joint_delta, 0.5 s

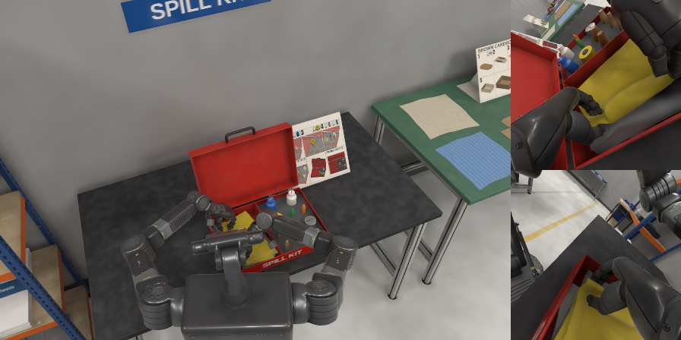R joints 59 24 -74 89 97 -65 -59, 381 31 45, -5 11 -99, -36 92 12, 18, tips 15 30 124, 24 63 125, 6 63 125, -10 40 66, -21 39 60. L joints 65 30 -72 74 83 -60 -32, 545 100 44, -3 8 -100, -37 92 9, 18, tips 15 -30 124, 24 -64 126, 6 -64 126, -10 -40 66, -21 -39 60. Torso joints 330. Base. Camera -533 -98 1484, 70 3 -71, 0 -100 -5

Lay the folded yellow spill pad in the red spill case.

R471503535500549512459501t500500500i500500501m500500500r500500499l500500499 L531501483512485443535501t500500500i500500500m500500500r500500500l501500499 B500500500
